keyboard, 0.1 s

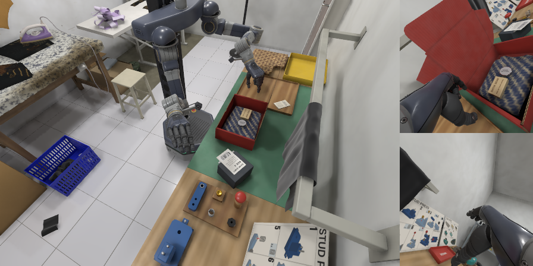R -49 530 351, 23 50 -83, 14 -87 -48, 96, tips 15 -12 123, 21 106 124, 4 106 125, -13 107 122, -28 104 102. L 289 676 858, 12 98 -18, -52 22 83, 40, tips 14 -9 124, 15 -84 125, 6 -43 74, -10 -40 66, -21 -39 60. Base. Camera 817, -2 78 62, 100 2 0

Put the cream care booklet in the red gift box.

L> d11 w22 e3
